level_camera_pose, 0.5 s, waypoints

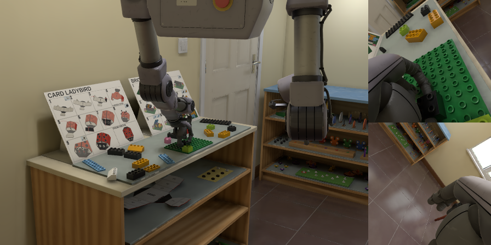R 442 390 1336, 31 95 -8, 56 -11 82, 96, tips 15 -12 123, 26 105 124, 5 106 125, -16 106 122, -40 102 103. L 9 543 1686, 1 100 2, -41 2 -91, 15, tips 14 -25 107, 23 -66 109, 5 -45 63, -12 -43 55, -28 -40 51. Base. Camera 1361, 0 25 97, 100 -1 0
R610597584531595492556489582096t500500500i500500500m500500500r500500500l500500500 L502636671501600502459502409015t500500500i500500500m500500500r500500500l500500500 B500500500

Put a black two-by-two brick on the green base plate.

R610598584530595492556489582096 L502636671501600501459501409014t500501500m500501501r500501501
